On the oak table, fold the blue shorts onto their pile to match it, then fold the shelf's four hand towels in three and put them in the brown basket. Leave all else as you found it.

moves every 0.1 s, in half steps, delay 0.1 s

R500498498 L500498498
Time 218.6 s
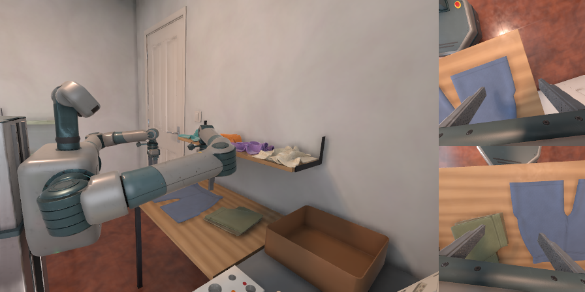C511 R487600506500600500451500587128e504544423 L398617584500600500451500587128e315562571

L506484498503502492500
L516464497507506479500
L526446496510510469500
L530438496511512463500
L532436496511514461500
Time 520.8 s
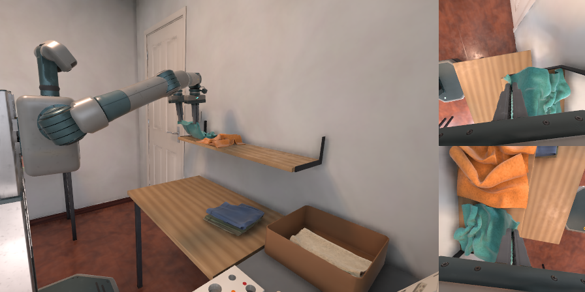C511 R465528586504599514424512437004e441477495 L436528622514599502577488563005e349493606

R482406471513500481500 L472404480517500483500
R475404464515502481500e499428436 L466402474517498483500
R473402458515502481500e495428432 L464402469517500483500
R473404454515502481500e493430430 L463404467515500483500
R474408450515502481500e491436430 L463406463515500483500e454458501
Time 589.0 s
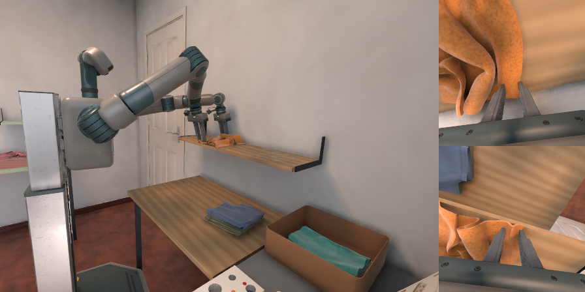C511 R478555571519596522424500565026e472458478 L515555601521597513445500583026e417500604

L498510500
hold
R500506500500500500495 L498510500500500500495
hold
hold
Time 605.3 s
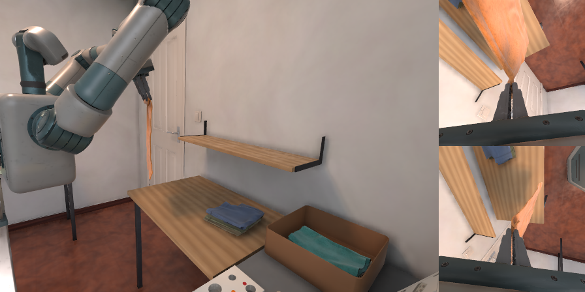C511 R420497500514583554412536468004e463438398 L402498545519584551406531484005e316450552

hold
hold
hold
hold
hold
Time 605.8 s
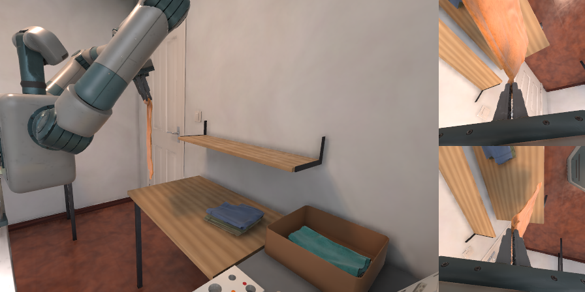C511 R420497501514583554412536468004e464438398 L402498545519584551406531484005e316450552

hold
hold
hold
hold
hold
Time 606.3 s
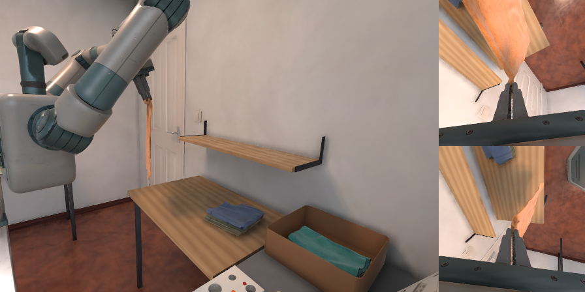C511 R420497501514583554412536468004e464438398 L402498545519584551406531484005e316450552

hold
hold
hold
hold
hold
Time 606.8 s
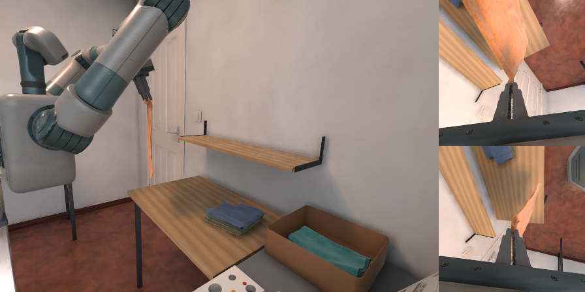C511 R420497501514583554412536468004e464438398 L402498545519584551406531484005e316450552

hold
hold
hold
hold
hold
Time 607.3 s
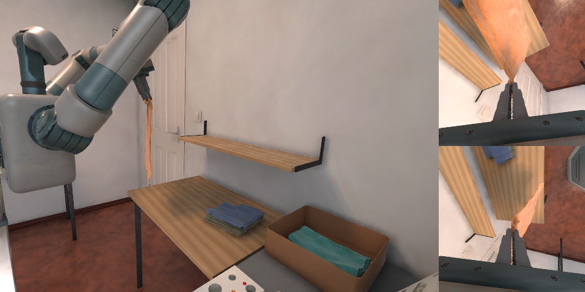C511 R420497501514583554412536468004e464438398 L402498545519584551406531484005e316450552

hold
hold
hold
hold
hold
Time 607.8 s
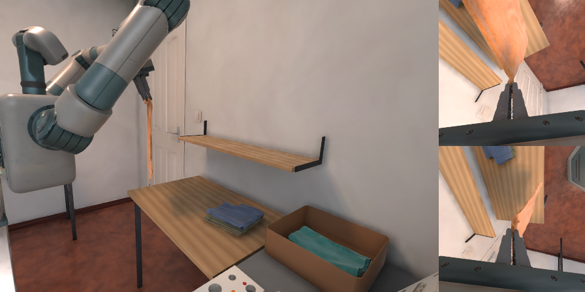C511 R420497501514583554412536468004e464438398 L402498545519584551406531484005e316450552

R525506514498498496500 L519506511498498496500
R550514528496496494500 L540512525496496494500
R571522541493494492500 L559520536493494492500
R580526546493494490500e528528532 L565524539493494490500
R578526546493494490500e524526532 L563526539493494488500
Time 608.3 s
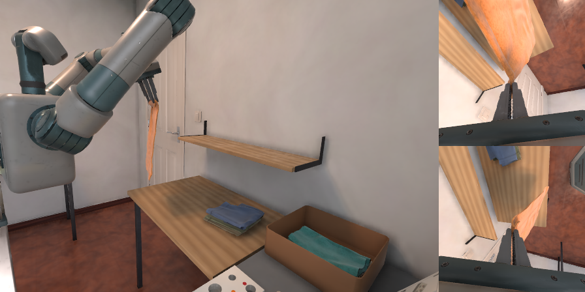C511 R429500506515584552414537465004e467441401 L409500549520585549407533481005e320452553

R573526543493494488500e522524532 L559526536493494488500
R571528541493494488500e523526534 L555526534493494488500
R571530541493494488500 L557528534493494488500
R573532543493494490500 L559532536493494488500
R573534543493494490500 L559534536493494490500
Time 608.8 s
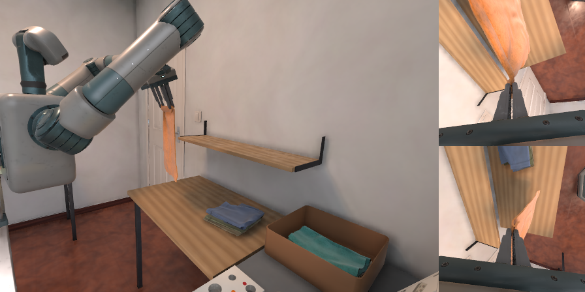C511 R445506515519586548418541459004e472447407 L422506557524586545411538475005e327458557

R571534543493494490500 L557534536493494490500
R569534541495494490500e519530535 L555534534493494492500e537530509
R567538541496494494500e520532533 L553536534495492492500e540528505
R565540541498492496500 L551538532496492494500
R565542541498492496500 L551542532498492496500
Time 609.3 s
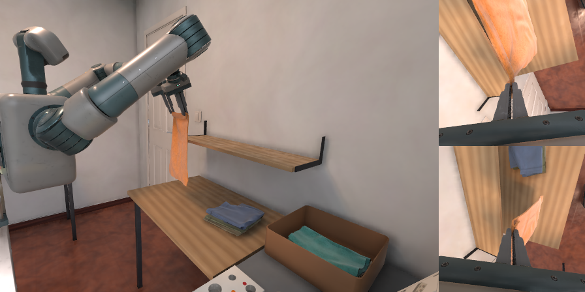C511 R460514524521587544422543454004e477453414 L435514565526587542414541469005e335464559

R565544541498490496500 L552544532498492496500
R565546541496490496500 L551546532498490496500
R563548541496492496500e519542535 L549548533496490496500
R561550540498492496500e517540537 L547552533496490498500
R559552540498492496500e517542537 L546554531498492498500
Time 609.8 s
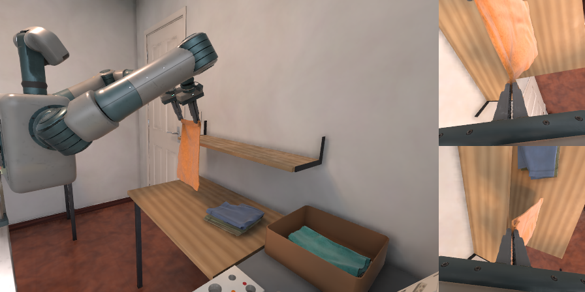C511 R474524533519588543426542447004e482462421 L446524572525588541417541462005e344471560

R559556540498490496500e517548539 L546554531498492496500
R557554538498492498500e515548539 L544552529498492496500
R540538527498494498500 L530538520
hold
hold
